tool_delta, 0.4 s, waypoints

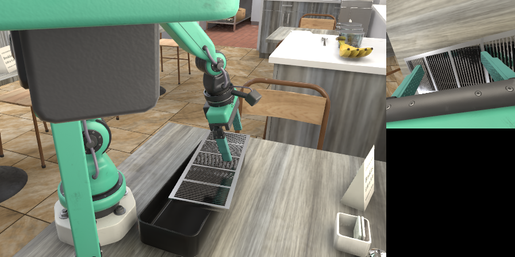R 102 385 735, 29 95 15, -31 23 -92, 110. Camera 1251, 0 43 90, 100 -1 0

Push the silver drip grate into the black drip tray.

R563597504485497503500
